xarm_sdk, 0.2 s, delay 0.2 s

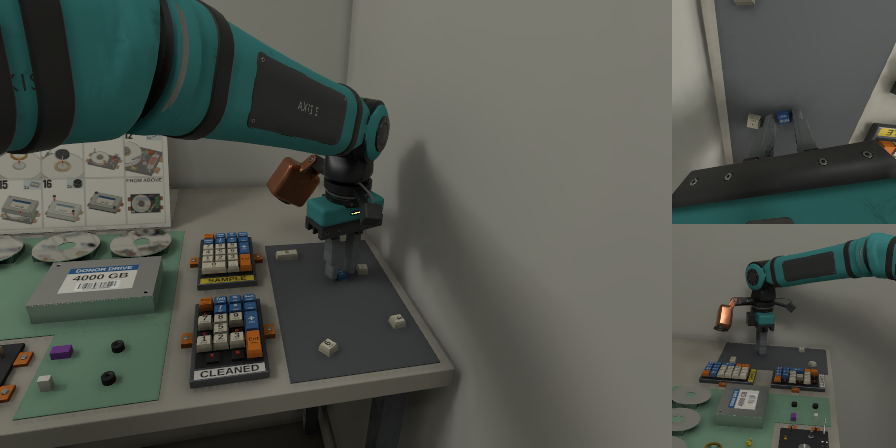R 731 124 19, 0 0 -100, -94 34 0, 25. Camera 255 -191 379, 74 51 -45, 60 -80 7
arm.set_servo_cartesian([731.0, 123.6, 19.0, 179.9, -0.2, -109.8])
arm.set_gripper_position(190)

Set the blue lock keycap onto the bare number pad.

arm.set_servo_cartesian([730.8, 124.0, 13.8, 180.1, -0.1, -109.5])
